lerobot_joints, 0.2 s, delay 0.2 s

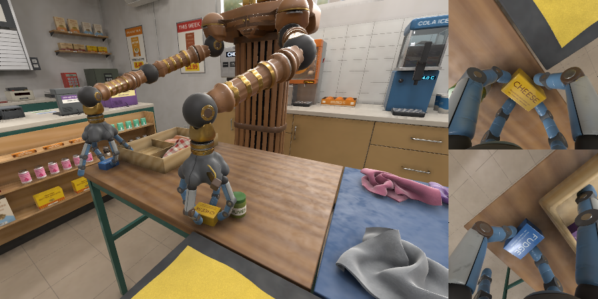R joints 31 70 -87 55 72 -82 -75, 844 -291 31, -3 0 -100, -17 99 0, 40, tips 0 -30 179, 128 0 172, 0 30 178, -121 0 176. L joints 27 79 -106 48 92 -70 -149, 870 299 26, 0 0 -100, 99 15 0, 57, tips 0 40 177, 45 0 178, 0 -36 176, -45 0 178. Torso joints 392. Base. Camera 1230 616 391, -77 -53 -36, -57 82 -2
{"right_j1.pos": 31.2, "right_j2.pos": 69.7, "right_j3.pos": -86.8, "right_j4.pos": 54.7, "right_j5.pos": 72.1, "right_j6.pos": -82.3, "right_j7.pos": -75.3, "right_grip.pos": 21, "right_thumb_x.pos": 0.0, "right_thumb_y.pos": -30.3, "right_thumb_z.pos": 178.6, "right_index_x.pos": 128.0, "right_index_y.pos": 0.1, "right_index_z.pos": 171.7, "right_middle_x.pos": -0.1, "right_middle_y.pos": 29.6, "right_middle_z.pos": 178.5, "right_ring_x.pos": -120.6, "right_ring_y.pos": 0.0, "right_ring_z.pos": 175.6, "left_j1.pos": 27.2, "left_j2.pos": 78.6, "left_j3.pos": -105.8, "left_j4.pos": 47.7, "left_j5.pos": 91.9, "left_j6.pos": -70.5, "left_j7.pos": -149.3, "left_grip.pos": 29, "left_thumb_x.pos": 0.0, "left_thumb_y.pos": 40.4, "left_thumb_z.pos": 176.9, "left_index_x.pos": 44.7, "left_index_y.pos": 0.1, "left_index_z.pos": 178.2, "left_middle_x.pos": 0.0, "left_middle_y.pos": -36.2, "left_middle_z.pos": 176.0, "left_ring_x.pos": -45.3, "left_ring_y.pos": 0.0, "left_ring_z.pos": 178.1, "t1.pos": 391.9, "forward.pos": 0.0, "left.pos": 0.0, "turn_left.pos": 0.0}

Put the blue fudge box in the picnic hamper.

{"right_j1.pos": 32.1, "right_j2.pos": 71.7, "right_j3.pos": -87.8, "right_j4.pos": 56.9, "right_j5.pos": 73.9, "right_j6.pos": -83.3, "right_j7.pos": -74.0, "right_grip.pos": 13, "right_thumb_x.pos": 0.0, "right_thumb_y.pos": -22.6, "right_thumb_z.pos": 175.4, "right_index_x.pos": 128.5, "right_index_y.pos": 0.1, "right_index_z.pos": 171.4, "right_middle_x.pos": 0.0, "right_middle_y.pos": 18.5, "right_middle_z.pos": 173.8, "right_ring_x.pos": -120.4, "right_ring_y.pos": 0.0, "right_ring_z.pos": 175.7, "left_j1.pos": 28.3, "left_j2.pos": 80.2, "left_j3.pos": -105.3, "left_j4.pos": 50.3, "left_j5.pos": 91.9, "left_j6.pos": -71.8, "left_j7.pos": -148.0, "left_grip.pos": 29, "left_thumb_x.pos": 0.0, "left_thumb_y.pos": 40.3, "left_thumb_z.pos": 176.9, "left_index_x.pos": 35.8, "left_index_y.pos": 0.1, "left_index_z.pos": 175.3, "left_middle_x.pos": 0.0, "left_middle_y.pos": -36.1, "left_middle_z.pos": 176.0, "left_ring_x.pos": -36.4, "left_ring_y.pos": 0.0, "left_ring_z.pos": 175.3, "t1.pos": 391.7, "forward.pos": 0.1, "left.pos": -0.1, "turn_left.pos": 0.0}
